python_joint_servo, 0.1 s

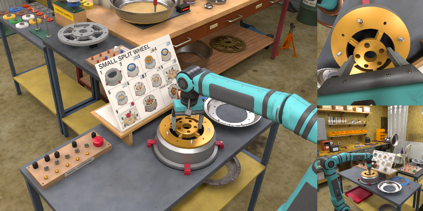R joints -17 -14 113 0 81 38, 494 133 90, -1 0 -100, 35 94 0, 94. Base. Camera -378 736 986, 70 -38 -60, -46 -89 2
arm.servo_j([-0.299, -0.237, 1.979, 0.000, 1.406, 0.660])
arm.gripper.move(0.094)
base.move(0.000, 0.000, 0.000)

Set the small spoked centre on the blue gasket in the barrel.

arm.servo_j([-0.302, -0.246, 1.981, -0.006, 1.415, 0.670])
arm.gripper.move(0.075)
